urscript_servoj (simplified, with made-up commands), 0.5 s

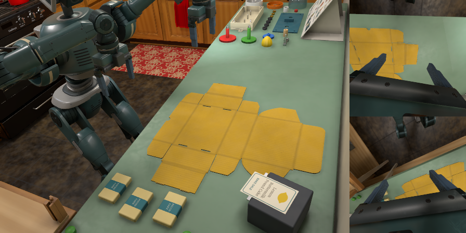R joints 117 38 -92 107 -65 97 -109, 396 -130 193, 0 0 -100, 0 100 0, 110. L joints 127 30 -113 72 120 -97 38, 521 203 239, 0 0 -100, 0 100 0, 110. Torso joints 323. Base. Camera 1102 -652 675, -54 59 -61, 79 60 -12
right: servoj([2.0405, 0.6581, -1.6064, 1.8658, -1.1397, 1.7012, -1.9111])
right: rq_move(0)
left: servoj([2.2162, 0.5306, -1.9685, 1.2621, 2.1031, -1.7016, 0.6568])
left: rq_move(0)
set_torso([0.323])
set_base([0.000, 0.000, 0.0000])

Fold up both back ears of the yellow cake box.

right: servoj([2.0398, 0.6585, -1.6068, 1.8634, -1.1402, 1.7015, -1.9141])
left: servoj([2.2150, 0.5268, -1.9684, 1.2573, 2.1034, -1.7026, 0.6555])
set_base([0.038, -0.026, 0.0530])
